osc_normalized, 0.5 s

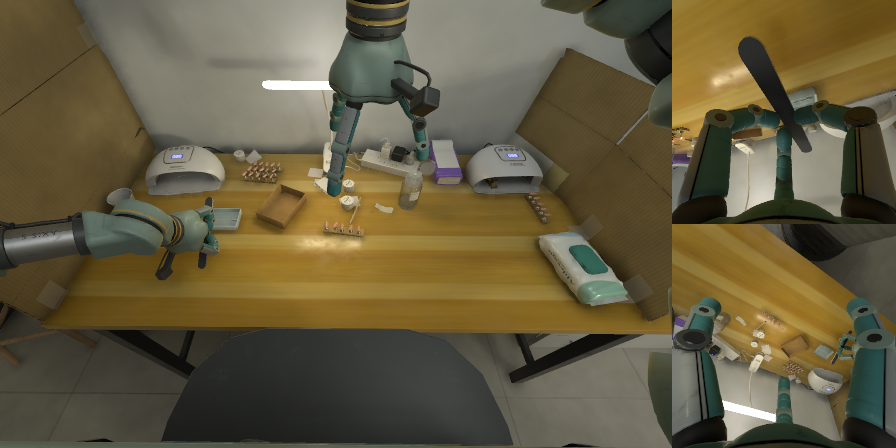R 439 -35 376, 0 0 -100, 0 100 0, 142, tips 0 -82 147, 71 41 147, -71 41 147. L 518 313 73, 57 -4 -82, -12 98 -13, 16, tips 0 21 132, 10 -7 133, -12 -7 130. Camera 102 2 631, 63 0 -78, 1 -100 0

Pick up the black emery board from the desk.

[0.000, 0.000, 0.000, 0.000, 0.000, 0.000, -1.00, 0.000, 0.000, 0.000, 0.000, 0.000, 0.000, 0.000, 0.000, 0.000, -0.282, 0.006, -0.220, -0.106, 0.463, -0.008, 0.99, 0.000, 0.000, 0.000, -0.009, 0.006, -0.012, 0.000, 0.000, 0.000]
